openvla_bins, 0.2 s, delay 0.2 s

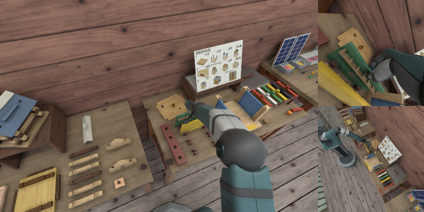R 210 38 902, 31 47 83, -36 -75 56, 3, tips 16 37 124, 20 55 125, 4 55 125. Base. Head 70 53. Camera 873, 0 -61 -80

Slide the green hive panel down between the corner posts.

128 121 119 128 128 128 0 128 128 128 128 128 128 128 128 128 128 128 128 128 128
